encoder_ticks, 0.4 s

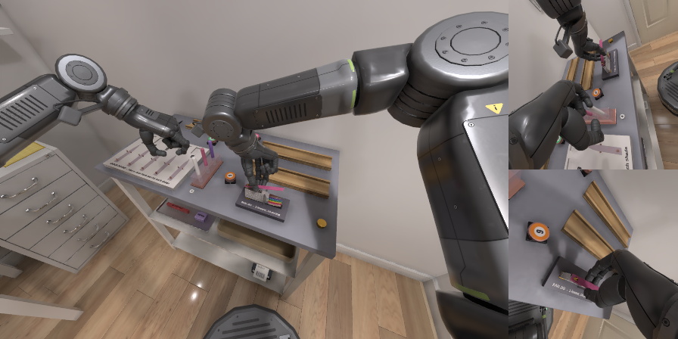R joints 126 12 -113 97 104 -96 108, 437 -71 88, -40 -8 -91, 73 -63 -26, 11, tips 15 33 125, 24 57 126, 6 59 125, -10 41 63, -21 40 57. L joints 99 43 -76 80 122 -82 -54, 524 156 139, 0 -6 -100, 6 100 -6, 13, tips 17 -27 106, 18 -67 107, 7 -43 74, -9 -40 66, -21 -39 59. Torso joints 209. Base. Head -8 38. Camera 142 -11 447, 70 -11 -71, -14 -99 2
3484,2190,758,3155,3228,954,3282,11,15,33,125,24,57,126,6,59,125,-10,41,63,-21,40,57,3180,2532,1185,2959,3431,1116,1437,13,17,-27,106,18,-67,107,7,-43,74,-9,-40,66,-21,-39,59,209,0,0,2048,1957,2479

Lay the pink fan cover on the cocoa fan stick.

3498,2220,756,3238,3166,1006,3352,0,16,36,124,23,56,125,6,57,125,-10,41,63,-21,39,57,3180,2532,1185,2960,3431,1117,1438,13,17,-28,106,17,-66,107,7,-43,74,-10,-40,66,-21,-39,59,209,0,0,2048,1957,2479
